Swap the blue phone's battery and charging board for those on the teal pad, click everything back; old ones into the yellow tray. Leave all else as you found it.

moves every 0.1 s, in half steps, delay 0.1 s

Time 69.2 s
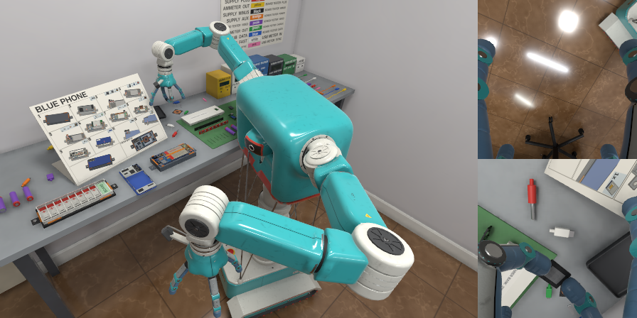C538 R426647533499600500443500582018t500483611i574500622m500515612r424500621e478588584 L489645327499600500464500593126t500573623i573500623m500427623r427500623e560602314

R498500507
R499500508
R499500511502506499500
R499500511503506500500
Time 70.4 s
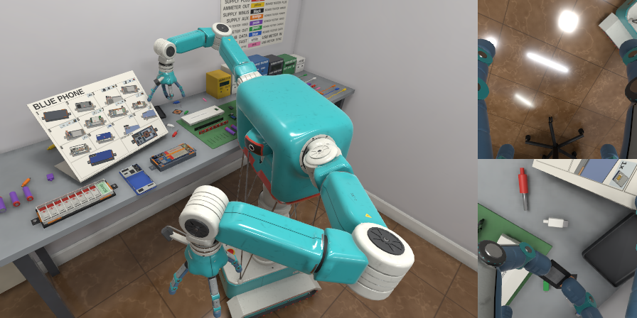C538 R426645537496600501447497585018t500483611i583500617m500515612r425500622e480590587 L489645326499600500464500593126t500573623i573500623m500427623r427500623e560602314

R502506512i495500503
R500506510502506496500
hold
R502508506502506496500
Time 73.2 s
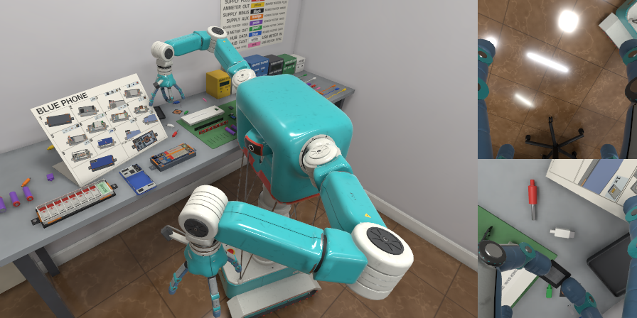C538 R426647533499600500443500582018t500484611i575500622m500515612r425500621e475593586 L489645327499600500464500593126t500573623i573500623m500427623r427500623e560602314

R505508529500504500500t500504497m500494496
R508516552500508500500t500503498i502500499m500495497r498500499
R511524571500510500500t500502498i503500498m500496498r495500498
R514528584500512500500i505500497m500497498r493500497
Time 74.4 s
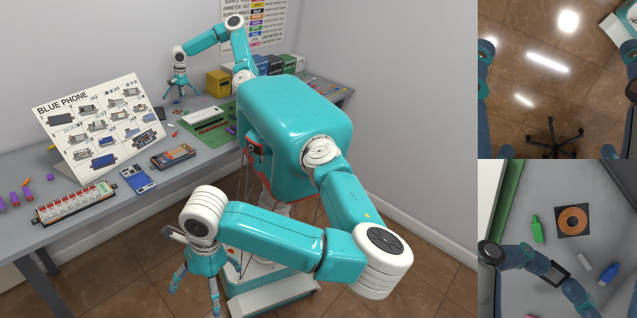C538 R434665580500600499465501594018t500483610i589500614m500515612r411500614e498581589 L489645327499600500464500593126t500573623i573500623m500427623r427500623e560602314

R512554575501510502500
R509556557500508500500r499500499
R508554535i501500500
R504544517500502500500
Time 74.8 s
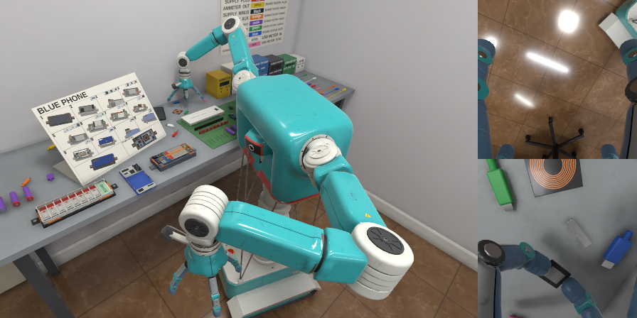C538 R436675594500600500471500596018t500483610i590500613m500515612r410500613e496583590 L489645327499600500464500593126t500573623i573500623m500427623r427500623e560602314

R502530506m500499499
R501518502i501500499
R500508500
R500506500
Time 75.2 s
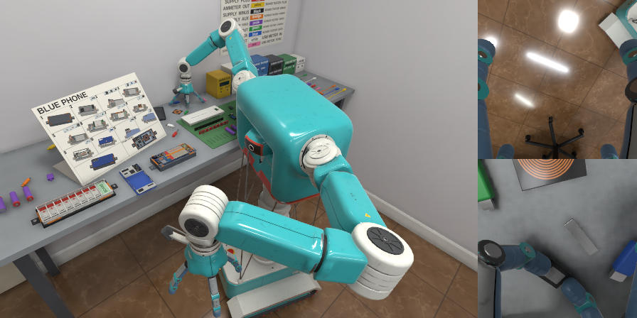C538 R436683596500600500472500596018t500483610i591500613m500515612r409500613e493585590 L489645327499600500464500593126t500573623i573500623m500427623r427500623e560602314

R502504499i499500500
R500502500i499500500
R500502500
hold
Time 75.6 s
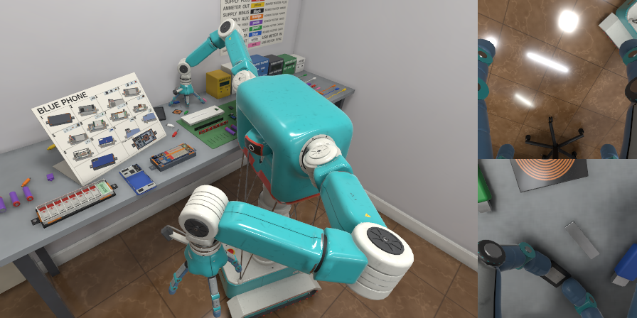C538 R436684596500600500472500596018t500483610i591500613m500515611r408500612e492586590 L489645327499600500464500593126t500573623i573500623m500427623r427500623e560602314

Ri501500500
hold
hold
Rt500501500
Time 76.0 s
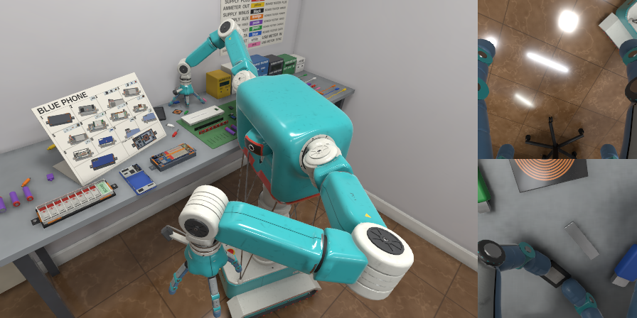C538 R436684596500600500472500596018t500483610i592500612m500515611r408500612e492586590 L489645327499600500464500593126t500573623i573500623m500427623r427500623e560602314

Rt500500499i500500499m500499500
Rt500498500i499500500m500502500
Rt500497500m500503500
Rt500496500m500505500
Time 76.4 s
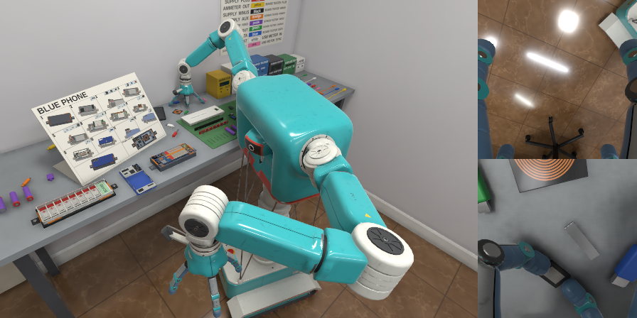C538 R436684596500600500472500596019t500482610i591500612m500515611r408500612e492586591 L489645327499600500464500593126t500573623i573500623m500427623r427500623e560602314

Rt500498500
hold
hold
R501496502
R501490502
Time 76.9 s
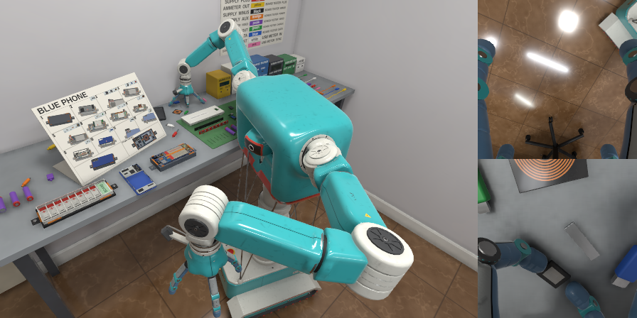C538 R436684596500600500472500596026t500480610i591500612m500519611r408500612e492586591 L489645327499600500464500593126t500573623i573500623m500427623r427500623e560602314

R500480500
R500470497i502500499m500501500r499500499
R497456487500494500500i503500498r497500498e521492501
R491442469500488500500i503500498r496500497
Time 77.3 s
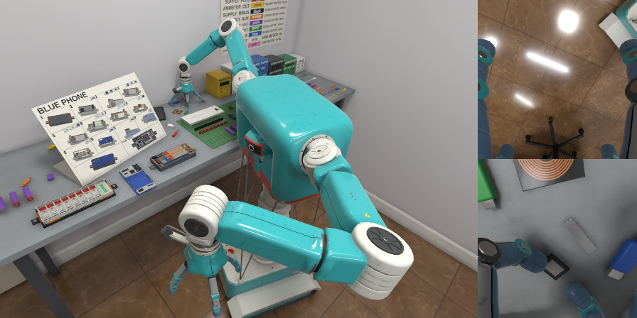C538 R436681596500600500472500596027t500480610i592500612m500520611r408500612e494585590 L489645327499600500464500593126t500573623i573500623m500427623r427500623e560602314

R483444447500478500500t500500501i503500498
R475458428500470500500
R468476413500466500500r499500499
R467490408500464500500
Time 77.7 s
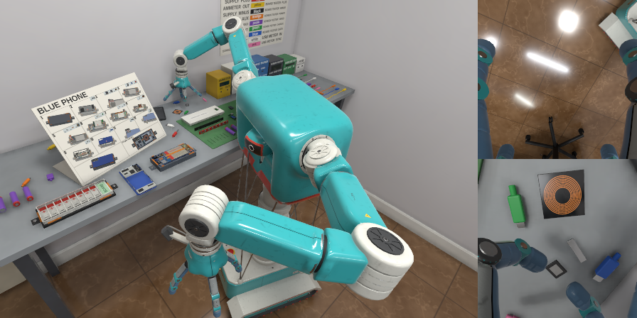C538 R432670585500600500457500590027t500480611i596500609m500520611r404500609e496583590 L489645327499600500464500593126t500573623i573500623m500427623r427500623e560603314

R469496410500464500500
R469496410500464500500
R469498410498464501500
R469498410498464501500
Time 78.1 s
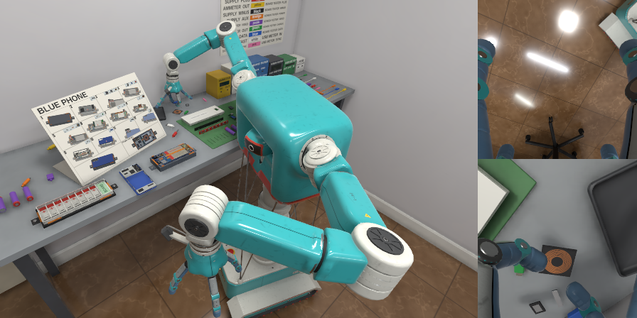C538 R425669566500600500435500576027t500480611i596500609m500520611r405500610e487588590 L489645327499600500464500593126t500573623i573500623m500427623r427500623e560603314

R472500417500466500500
R476504429500472500500
R484512451500480500500
R493520475500490500500
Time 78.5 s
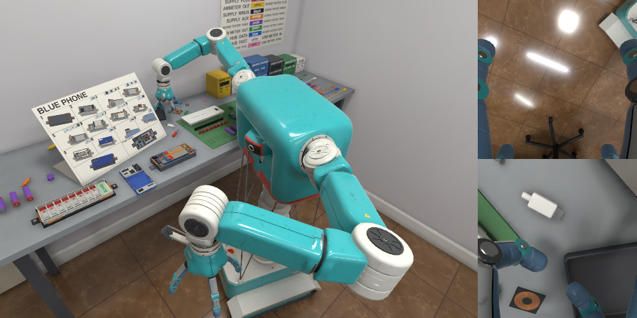C538 R419670548500600500418500557027t500480611i596500609m500520611r405500610e476596588 L489645327499600500464500593126t500573623i573500623m500427623r427500623e560603314

R504518489
R515508490498500501500
R523500487
R526498487
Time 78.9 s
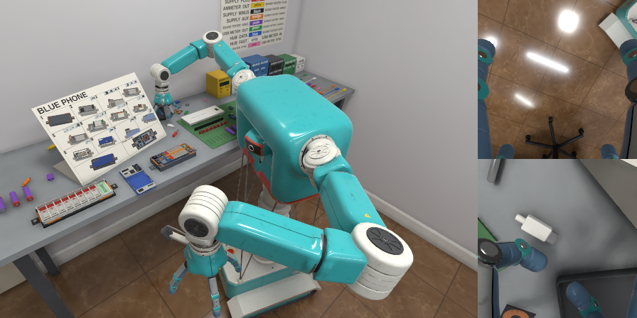C538 R419674544500600500415500553027t500480611i596500609m500520611r405500610e473598587 L489645327499600500464500593126t500573623i573500623m500427623r427500623e560603314

R524498486500502500500
R525496480500506500500
R524496476500508500500
R527498473500508500500i499500501
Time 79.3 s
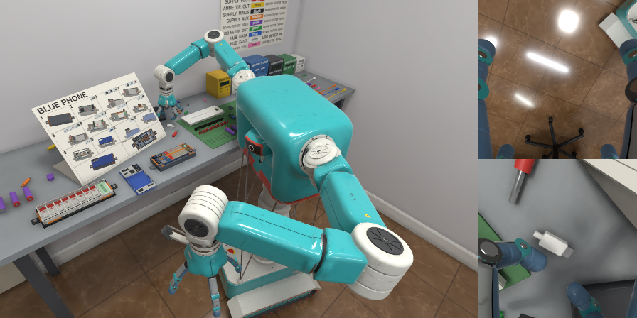C538 R424674541500600500416500554027t500480611i596500609m500520611r405500610e474597587 L489645327499600500464500593126t500573623i573500623m500427623r427500623e560603314

R529498472500510500500
R527496470500510500500
R527496470500510500500
R527498470500510500500
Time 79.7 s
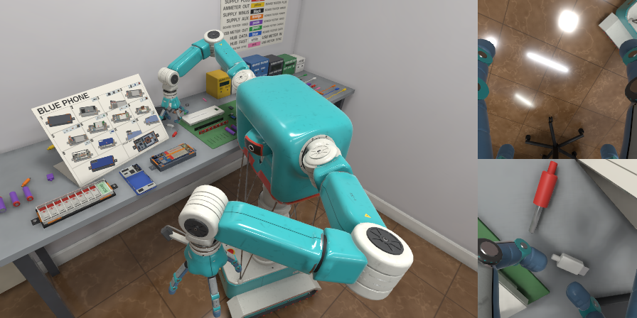C538 R430674534500600500421500561027t500480611i595500610m500520611r405500610e474597587 L489645327499600500464500593126t500573623i573500623m500427623r427500623e560603314

R526498472500510500500
R526498472500508500500
R523498471498508501500i500500499
R521496475498508501500i501500499
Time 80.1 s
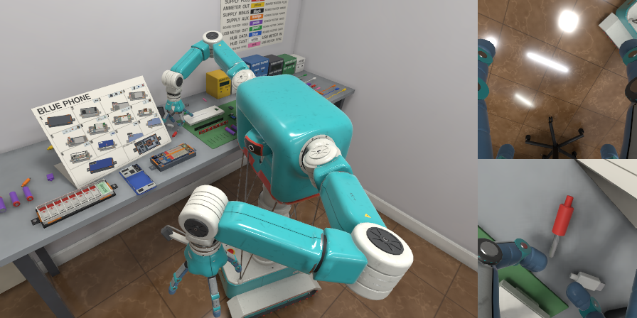C538 R435674528500600500425499567027t500480611i594500610m500520611r405500610e472598586 L489645327499600500464500593126t500573623i573500623m500427623r427500623e560603314

R518496478499508498500i501500498
R516498482i504500496
R513498487500504500500i505500495
R508498491
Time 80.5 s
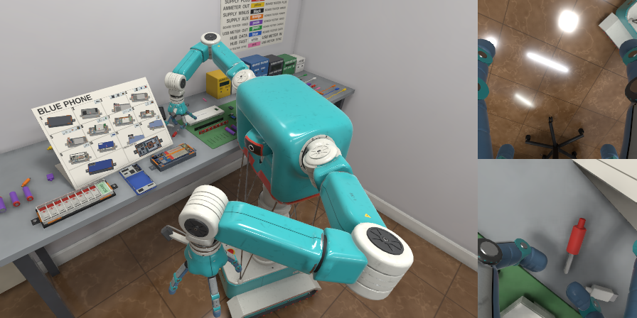C538 R439674523500600500429500571027t500480611i593500612m500520611r405500610e470600585 L489645327499600500464500593126t500573623i573500623m500427623r427500623e560603314

Ri506500494
R502498499
Ri506500494
Ri506500493
Ri506500493
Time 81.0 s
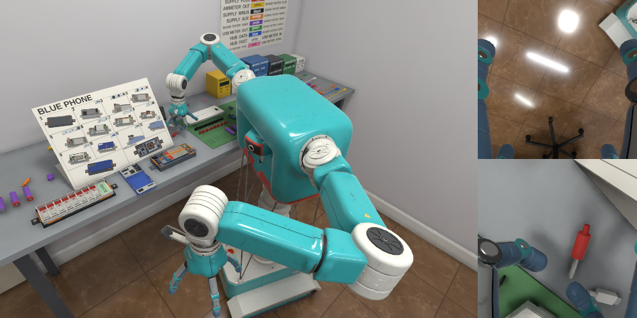C538 R440674522500600500430500571027t500480611i595500609m500520611r405500610e469600585 L489645327499600500464500593126t500573623i573500623m500427623r427500623e560603314

R503496497t500505500i502500498m500495500
R508496494i501500499
R509498492t500505500m500495500
R508498494t500501499i501500499m500498499r499500499
R506498501t500500499i500500499m500498499r501500500
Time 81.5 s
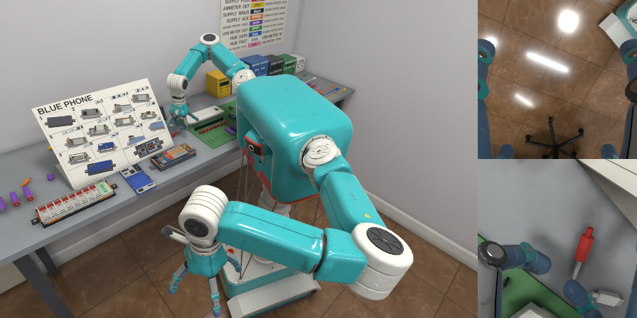C538 R441674521500600500430500571019t500484611i595500610m500516611r405500610e469601585 L489645327499600500464500593126t500573623i573500623m500427623r427500623e560603314

R507496512t500501499i499500500
R514494527t500501500
R524490540i501500499r499500499
R530482540i505500496m500499500r495500496
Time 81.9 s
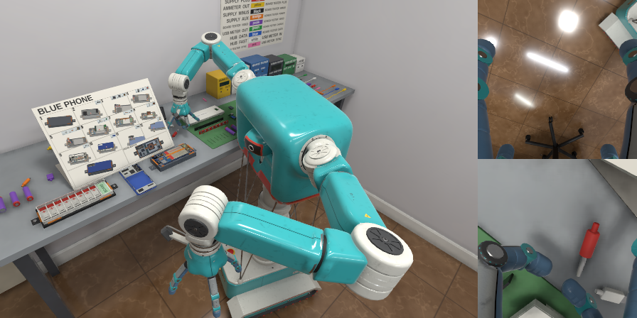C538 R442674522500600500430500571017t500485610i592500612m500515610r408500612e472598586 L489645327499600500464500593126t500573623i573500623m500427623r427500623e560603314

R530474535i504500496r496500497
R523468522i505500496r495500496
R515466506t500501500i502500498r498500498
R511460488498502501500i503500497m500500501r498500498
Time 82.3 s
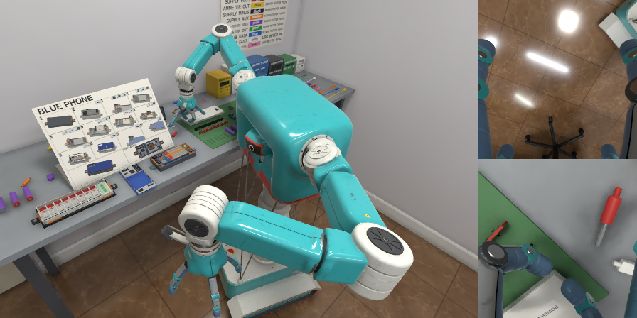C538 R449669530499600500430500571015t500485611i593500611m500514610r406500610e483590589 L489645327499600500464500593126t500573623i573500623m500427623r427500623e560603314

R510448471497502503500i503500497
R509454457497500503500r497500497
R503482446497500503500
R499504442497502503500e432550485
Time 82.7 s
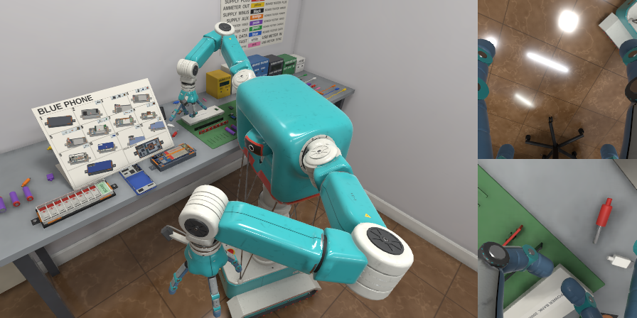C538 R450660526498600498431500572014t500486611i593500611m500514611r406500610e483589589 L489645327499600500464500593126t500573623i573500623m500427623r427500623e560603314

R499516434497502503500e416582478
R501528425495504504500r498500498e404620467
R501534415495502504500
R504534409495502504500
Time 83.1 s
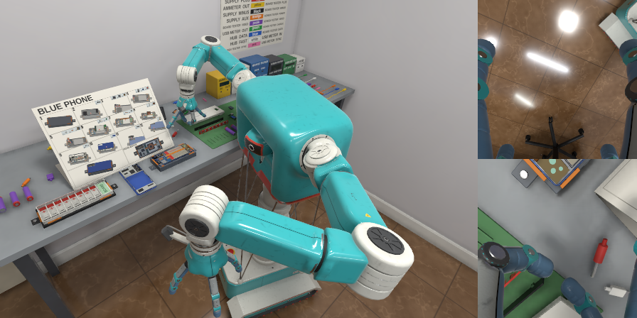C538 R450662513496600497431500572014t500486611i593500611m500514611r406500610e465607584 L489645327499600500464500593126t500573623i573500623m500427623r427500623e560603314

R507528413
R508522424497500503500
R506518441497500503500
R504518463
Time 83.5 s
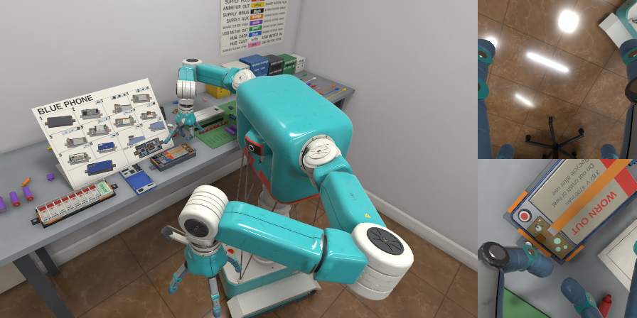C538 R451670492494600494432500573014t500486611i593500611m500514611r406500611e449625567 L489645327499600500464500593126t500573623i573500623m500427623r427500623e560603314

R502516483
R502508496
hold
hold
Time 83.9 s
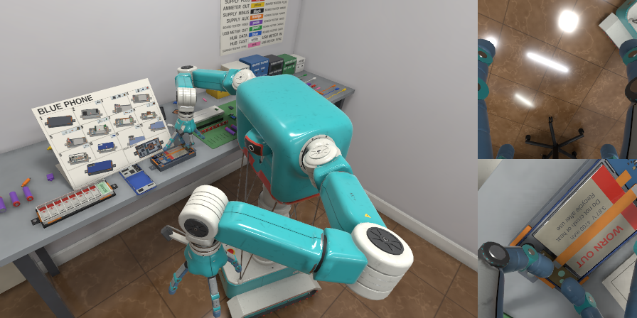C538 R451674487493600493432500574014t500486611i593500611m500514611r406500611e446630562 L489645327499600500464500593126t500573623i573500623m500427623r427500623e560603314

R501504502
R501512502
R501514502500500503500
R501512502
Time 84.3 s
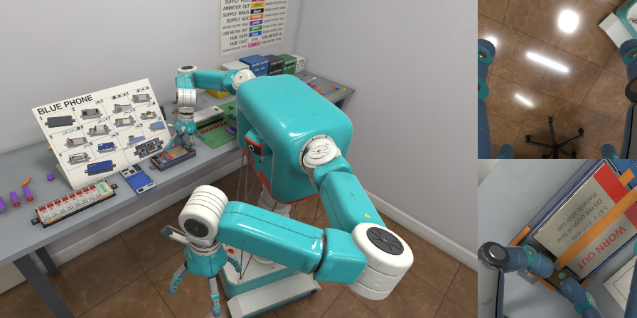C538 R451675487493599493432500574014t500486611i593500611m500514611r406500611e446630562 L489645327499600500464500593126t500573623i573500623m500427623r427500623e560603314

R500510500
R500508500
R502506499
R503504500500498500500
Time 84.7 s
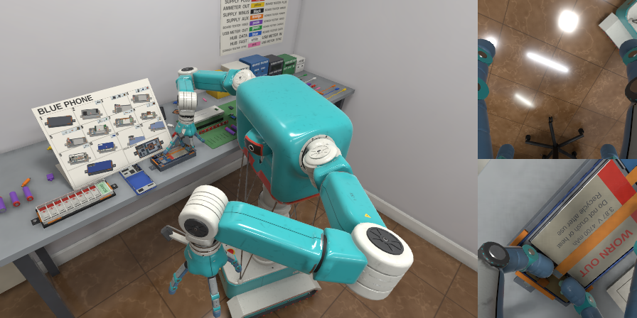C538 R451678487492599493432500574014t500486611i593500611m500514611r406500611e447632562 L489645327499600500464500593126t500573623i573500623m500427623r427500623e560603314

Rt500499501
Rm500501501
Rt500503501m500497501
Rt500504501m500496501
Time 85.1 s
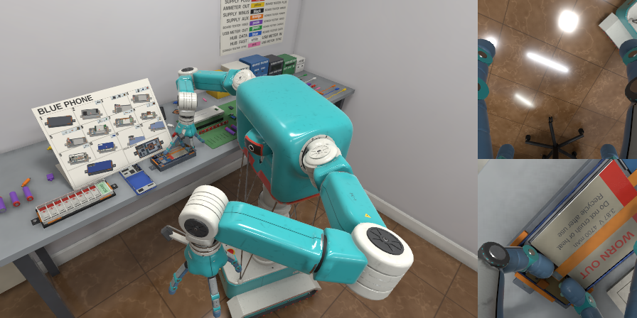C538 R451678487492599493432500573014t500487610i593500611m500514610r406500611e447632562 L489645327499600500464500593126t500573623i573500623m500427623r427500623e560603314

hold
Rt500504501m500496501
Rt500504501m500496501
Rt500504501m500501501
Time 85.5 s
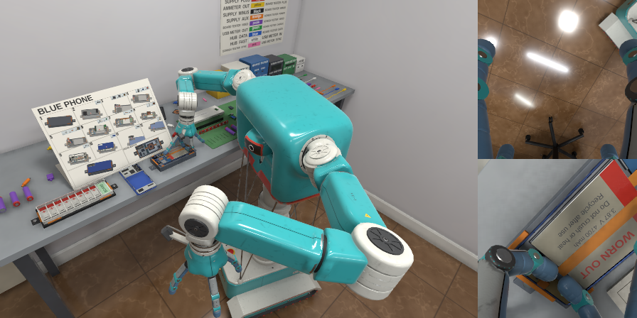C538 R451678487492599493432500573005t500491611i594500611m500510611r406500611e447632562 L489645327499600500464500593126t500573623i573500623m500427623r427500623e560603314

R501504502t500502498i502500498m500495497r498500498
Rt500505495i499500500m500490492r501500500
Rt500507493i497500503m500485489r503500503
R501502502i495500504m500486490r505500504
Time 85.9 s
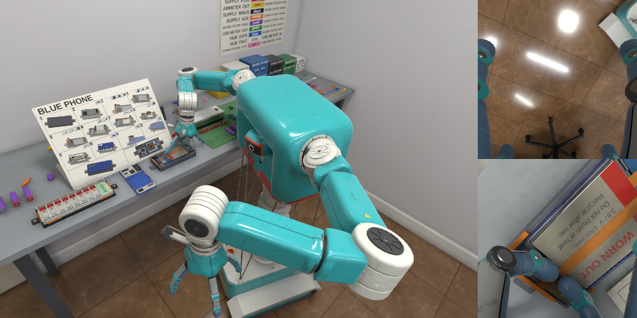C538 R451678487492599493432500573005t500492611i593500612m500510611r407500611e447632562 L489645327499600500464500593126t500573623i573500623m500427623r427500623e560603314

R501500502i496500503r505500503
R501498502i496500503r504500503
R501496502r504500503
Ri497500502r506500503
R501496502r503500502
R501494502
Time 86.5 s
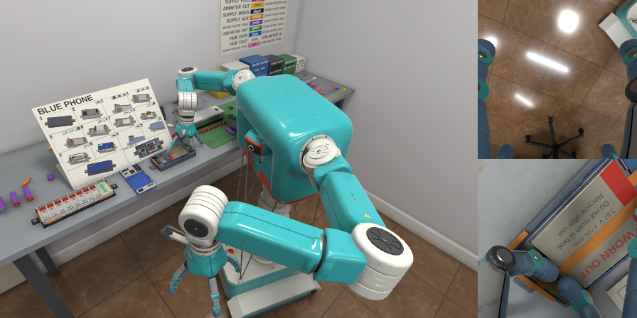C538 R451678487492599493432500573005t500492611i587500616m500510611r414500617e447632562 L489645327499600500464500593126t500573623i573500623m500427623r427500623e560603314

Ri499500501r503500502
R503494500i498500501r502500501
R502494499
Ri499500500
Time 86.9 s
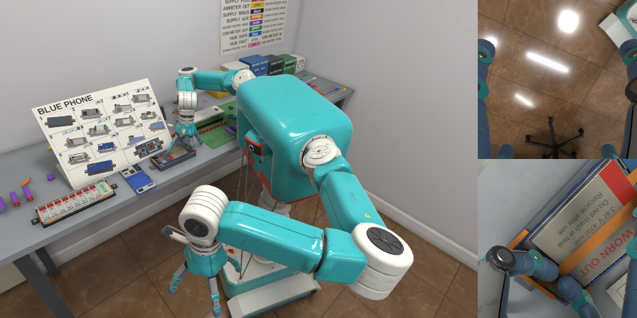C538 R451678487492599493432500573005t500491611i585500618m500510611r418500620e447632562 L489645327499600500464500593126t500573623i573500623m500427623r427500623e560603314

R501492502i503500498r501500500
R501488502
R500486500r503500501
R502484499r503500502
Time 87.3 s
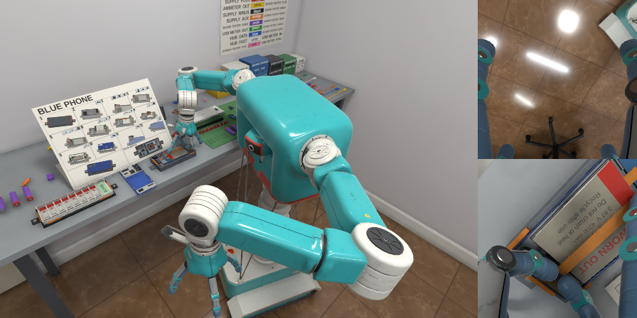C538 R451677487492599493432500573005t500491611i581500620m500510611r419500620e446631562 L489645327499600500464500593126t500573623i573500623m500427623r427500623e560603314

R501482502r504500502
R501486502
Rr501500500
Rr501500500
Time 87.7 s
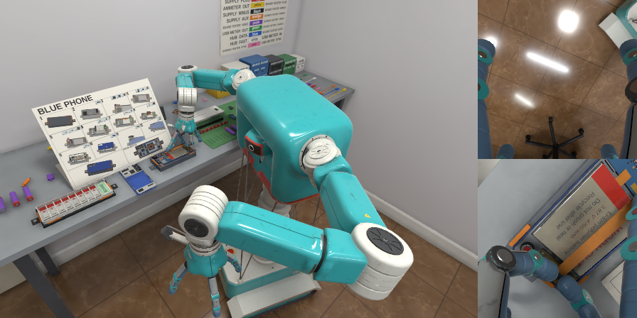C538 R451674487492599493432500573005t500491611i582500619m500510611r423500621e446629562 L489645327499600500464500593126t500573623i573500623m500427623r427500623e560603314

hold
R501496502t500507494m500488491
R503484503t500505496m500491494r501500500
R502468509t500504497m500493495
R504454530500502500500t500503498m500495496r499500500
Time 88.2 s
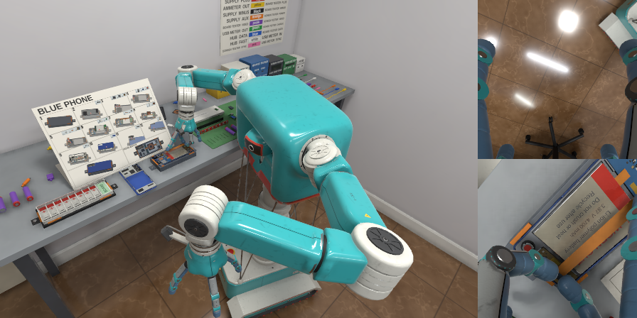C538 R451672488492599493432500573005t500491611i582500619m500510611r425500622e446629562 L489645327499600500464500593126t500573623i573500623m500427623r427500623e560603314

R504450550500504497500t500502498i504500497m500496497r496500499e531458552
R504460556t500501499i505500496m500497498r494500497e538504547
R502472550i506500495r493500496e532574523
R499480547502502499500i507500495m500498499r493500496e527612502
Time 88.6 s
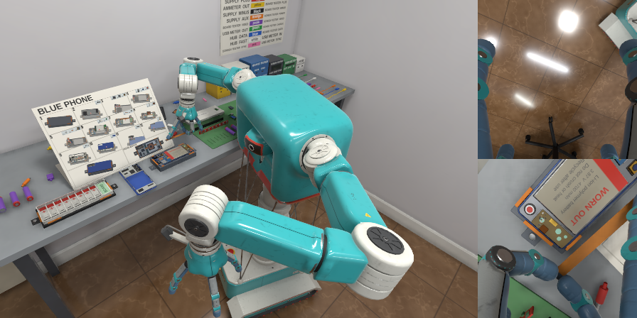C538 R452664495492599493433500574005t500491611i583500619m500510611r423500621e451624571 L489645327499600500464500593126t500573623i573500623m500427623r427500623e560602314

R497480551502504499500t500501499i508500494m500499499r493500496e529590505
R498478571502506499500i508500494r493500496e549524542
R499476591503506497500r495500496e576458585
R502478601503506497500i506500495r496500497
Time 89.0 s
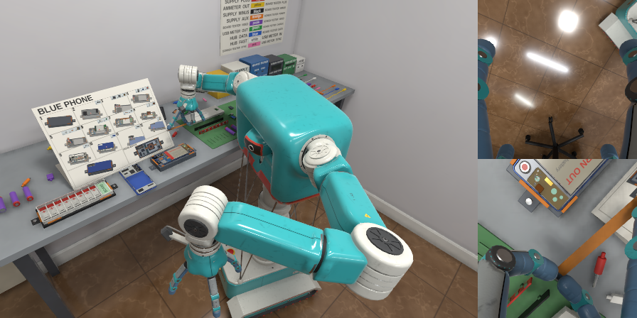C538 R451659508494600493435501576005t500491611i587500616m500510611r414500616e459639575 L489645327499600500464500593126t500573623i573500623m500427623r427500623e560603314

R503486603503506497500r497500498e600480574
R503498603503506497500r497500498e604498560
R503504600503506497500e601500550
R504512602503506497500i504500496r499500499e602500541
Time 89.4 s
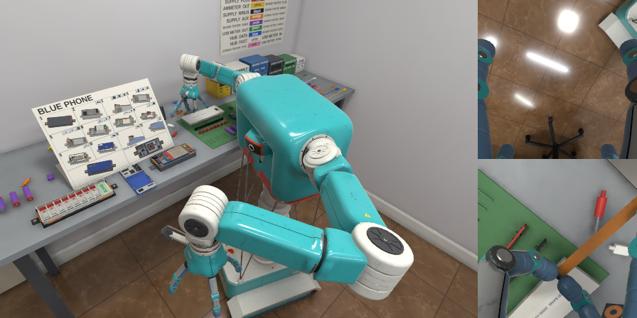C538 R452656530496600495438501578005t500491611i589500614m500510611r409500613e481634592 L489645327499600500464500593126t500573623i573500623m500427623r427500623e560602314

R503518603503508497500e602496534
R503522603503508497500e599488528
R504524604503506497500e594478522
R504526602504506499500e584468515
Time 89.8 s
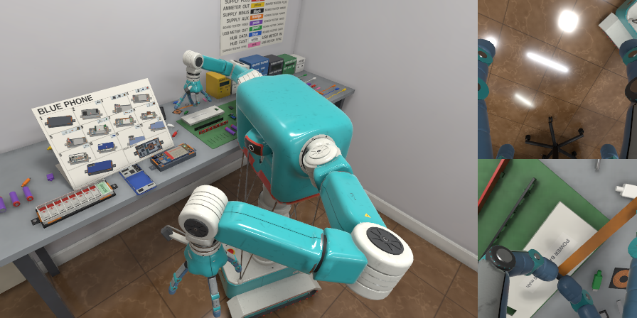C538 R452659549497600496441501581005t500491611i589500614m500510611r409500612e503633600 L489645327499600500464500593126t500573623i573500623m500427623r427500623e560603314

R504526602504506499500e572470509
R506528600503506497500e559490504
R508530599503504497500
R508536596502504499500
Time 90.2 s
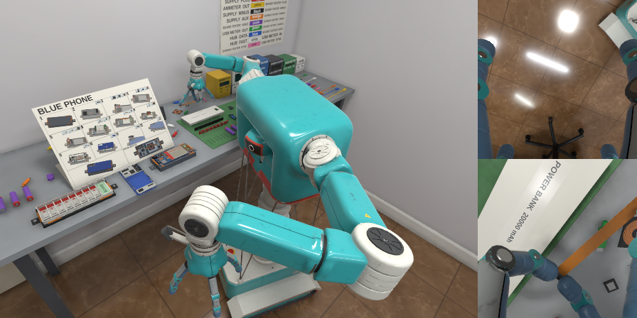C538 R453666574499600498445501584005t500491611i589500614m500510611r408500612e519628602 L489645327499600500464500593126t500573623i573500623m500427623r427500623e560603314

R507540592502504499500
R505546573503504500500
R506548552503502500500
R504544527
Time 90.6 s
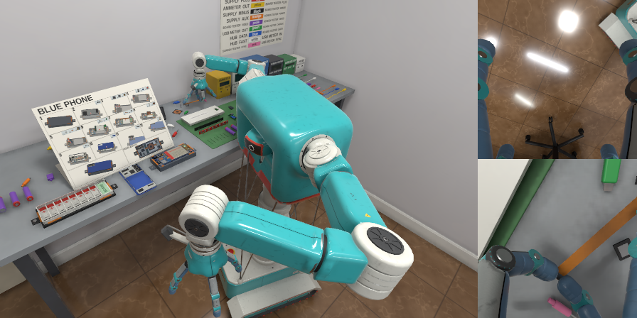C538 R454675592500600499448501585005t500491611i589500614m500510611r408500612e526632601 L489645327499600500464500593126t500573623i573500623m500427623r427500623e560603314

R502534512
R500520503
R500512500
R502506499
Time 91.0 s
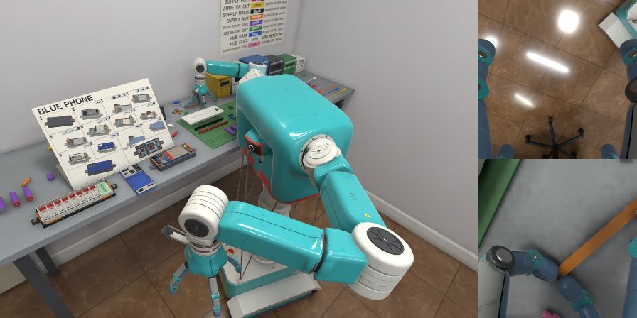C538 R455683596500600500448500585005t500491611i589500614m500510611r408500612e527634601 L489645327499600500464500593126t500573623i573500623m500427623r427500623e560603314

R502504499
R500504500
R500504500
R500504500
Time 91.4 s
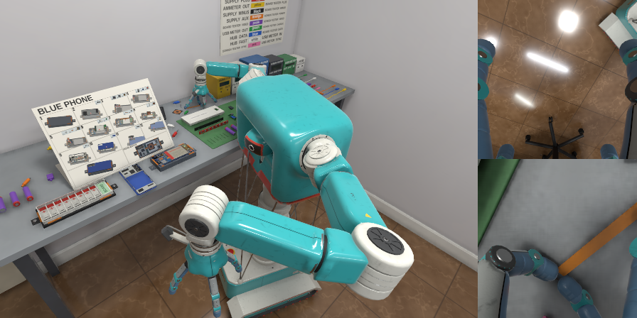C538 R455684596499600500448500585005t500491611i591500613m500510611r408500612e527635600 L489645327499600500464500593126t500573623i573500623m500427623r427500623e560602314

hold
hold
R500498500500500500500
hold
hold
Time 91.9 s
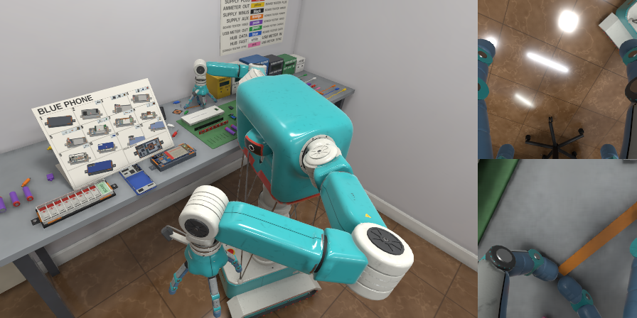C538 R455684596499600499448500585005t500491611i591500613m500510611r407500611e527635600 L489645327499600500464500593126t500573623i573500623m500427623r427500623e560603314

hold
R500498500500500500500
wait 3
Rt500500499i499500501
Rt500500499i501500499m500499500r500500501
Rt500499500i501500500m500501500
Rt500498500m500503500
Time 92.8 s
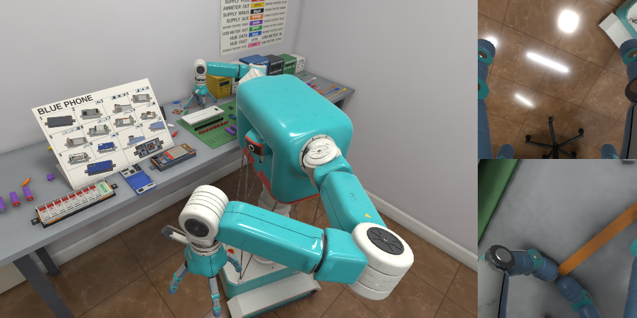C538 R455684596499600499448500585005t500491610i591500613m500510611r407500611e527635600 L489645327499600500464500593126t500573623i573500623m500427623r427500623e560603314

Rt500496500m500504500r499500499
Ri502500499
Ri503500497
Ri499500501r501500500
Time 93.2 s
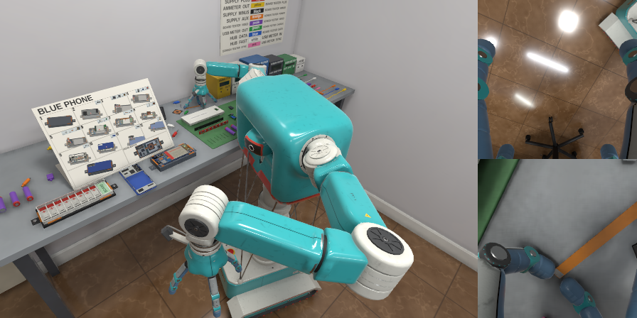C538 R455684596499600499448500585012t500487610i593500612m500513611r406500611e527635600 L489645327499600500464500593126t500573623i573500623m500427623r427500623e560603314

hold
R501494502
R501488502500500497500i499500501
R502478499502500496500i501500500r499500500
